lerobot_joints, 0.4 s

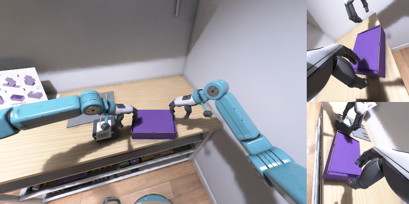R joints 38 25 -27 100 56 -85 -26, 487 -132 967, 0 0 -100, 47 88 0, 50, tips 15 14 124, 21 79 125, 4 80 125. L joints 71 49 -86 111 61 -47 17, 458 127 946, 0 0 -100, -64 77 0, 60, tips 15 -9 124, 21 -84 125, 4 -85 125. Torso joints 371. Base. Head 0 46. Camera 128 0 1428, 70 0 -72, 0 -100 0
{"right_j1.pos": 38.2, "right_j2.pos": 24.6, "right_j3.pos": -26.8, "right_j4.pos": 100.3, "right_j5.pos": 56.3, "right_j6.pos": -84.7, "right_j7.pos": -25.7, "right_grip.pos": 52, "right_thumb_x.pos": 14.9, "right_thumb_y.pos": 14.2, "right_thumb_z.pos": 124.5, "right_index_x.pos": 21.3, "right_index_y.pos": 79.0, "right_index_z.pos": 125.4, "right_middle_x.pos": 4.1, "right_middle_y.pos": 79.7, "right_middle_z.pos": 125.2, "left_j1.pos": 71.1, "left_j2.pos": 48.9, "left_j3.pos": -85.7, "left_j4.pos": 110.7, "left_j5.pos": 60.9, "left_j6.pos": -46.9, "left_j7.pos": 16.7, "left_grip.pos": 62, "left_thumb_x.pos": 15.1, "left_thumb_y.pos": -9.4, "left_thumb_z.pos": 124.5, "left_index_x.pos": 21.1, "left_index_y.pos": -84.0, "left_index_z.pos": 125.4, "left_middle_x.pos": 4.3, "left_middle_y.pos": -84.5, "left_middle_z.pos": 125.2, "t1.pos": 370.9, "forward.pos": 0.0, "left.pos": 0.0, "turn_left.pos": 0.0, "pan.pos": 0.0, "tilt.pos": 45.9}

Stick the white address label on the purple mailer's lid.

{"right_j1.pos": 38.2, "right_j2.pos": 24.6, "right_j3.pos": -26.8, "right_j4.pos": 100.2, "right_j5.pos": 56.4, "right_j6.pos": -84.7, "right_j7.pos": -25.8, "right_grip.pos": 52, "right_thumb_x.pos": 15.1, "right_thumb_y.pos": 13.9, "right_thumb_z.pos": 124.5, "right_index_x.pos": 21.3, "right_index_y.pos": 79.5, "right_index_z.pos": 125.4, "right_middle_x.pos": 4.0, "right_middle_y.pos": 80.3, "right_middle_z.pos": 125.2, "left_j1.pos": 59.3, "left_j2.pos": 55.8, "left_j3.pos": -81.6, "left_j4.pos": 122.3, "left_j5.pos": 30.7, "left_j6.pos": -45.6, "left_j7.pos": 39.1, "left_grip.pos": 36, "left_thumb_x.pos": 15.2, "left_thumb_y.pos": -22.7, "left_thumb_z.pos": 124.5, "left_index_x.pos": 21.0, "left_index_y.pos": -70.5, "left_index_z.pos": 125.4, "left_middle_x.pos": 4.3, "left_middle_y.pos": -70.5, "left_middle_z.pos": 125.2, "t1.pos": 370.9, "forward.pos": -0.2, "left.pos": 0.0, "turn_left.pos": 0.0, "pan.pos": 0.0, "tilt.pos": 45.9}
